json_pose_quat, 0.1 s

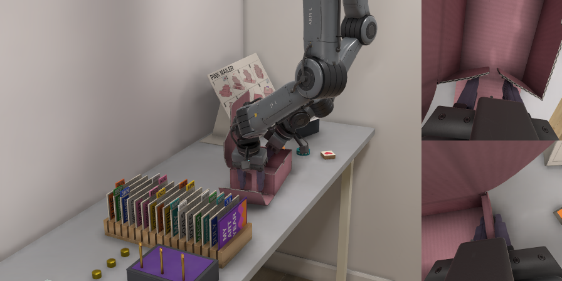R 254 -142 805, 55 -6 -83, -4 -100 5, 15. L 236 74 814, -1 -24 -97, -100 4 0, 46. Base. Camera -181 1647 1552, 31 -89 -34, -95 -32 -3
{"right": {"position": [0.254, -0.142, 0.805], "rotation": [0.030, 0.957, -0.011, 0.287], "gripper": 0.015}, "left": {"position": [0.236, 0.074, 0.814], "rotation": [0.086, 0.688, -0.715, 0.085], "gripper": 0.046}, "base": [0.000, 0.000, 0.000]}

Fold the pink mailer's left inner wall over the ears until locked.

{"right": {"position": [0.254, -0.143, 0.797], "rotation": [0.038, 0.953, -0.007, 0.299], "gripper": 0.011}, "left": {"position": [0.234, 0.047, 0.812], "rotation": [0.084, 0.690, -0.714, 0.084], "gripper": 0.086}}
